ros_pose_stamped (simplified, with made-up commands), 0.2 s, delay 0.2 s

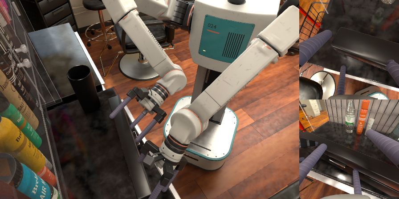R 637 -185 115, 90 -31 -31, 2 -69 73, 116. L 763 -39 56, 66 -21 -72, -23 -97 6, 116. Camera 939 68 707, -58 -31 -76, -45 89 -2
right_pose: {position: {x: 0.6373, y: -0.1852, z: 0.1155}, orientation: {x: 0.780, y: 0.216, z: 0.483, w: 0.333}}
right_gripper: {position: 0.1160}
left_pose: {position: {x: 0.7634, y: -0.0392, z: 0.0555}, orientation: {x: 0.923, y: -0.098, z: 0.364, w: 0.073}}
left_gripper: {position: 0.1160}

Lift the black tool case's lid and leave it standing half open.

right_pose: {position: {x: 0.6396, y: -0.1864, z: 0.1219}, orientation: {x: 0.780, y: 0.208, z: 0.486, w: 0.334}}
left_pose: {position: {x: 0.7601, y: -0.0348, z: 0.0819}, orientation: {x: 0.928, y: -0.094, z: 0.357, w: 0.058}}
